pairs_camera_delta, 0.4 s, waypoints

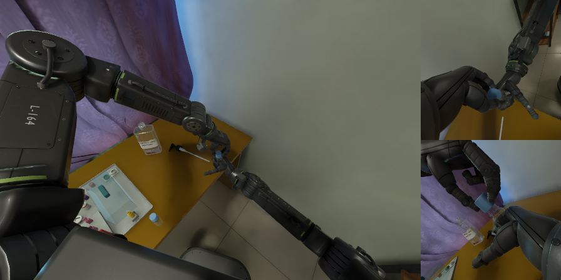R -13 92 621, -100 1 10, 5 -82 58, 29, tips 13 -12 103, 17 31 56, 5 30 55, -9 27 50, -20 33 46. L 31 52 575, -11 68 72, -96 13 -26, 18, tips 11 -24 104, 20 -55 105, 4 -54 105, -8 -34 48, -18 -34 43. Base. Head 14 49. Camera 1398, 0 -66 -75

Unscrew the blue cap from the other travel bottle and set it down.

R: position x=+0 y=+0 z=+1 rotation rx=-0.6 ry=+0.2 rz=+0.3 grip=+5 thumb thumb_x=+0 thumb_y=+0 thumb_z=+0 index index_x=+0 index_y=+5 index_z=-5 middle middle_x=+0 middle_y=+6 middle_z=-4 ring ring_x=-1 ring_y=+4 ring_z=-7 little little_x=+4 little_y=+0 little_z=+0 | L: position x=+0 y=+1 z=+0 rotation rx=-7.4 ry=-35.7 rz=-43.1 grip=-14 thumb thumb_x=+4 thumb_y=-16 thumb_z=-5 index index_x=-1 index_y=+7 index_z=-2 middle middle_x=+0 middle_y=+7 middle_z=-3 ring ring_x=+0 ring_y=+0 ring_z=+0 little little_x=+0 little_y=+0 little_z=+0 | base forward=+0 left=+0 turn_left=+0.0 | head pan=-0.2 tilt=+0.0
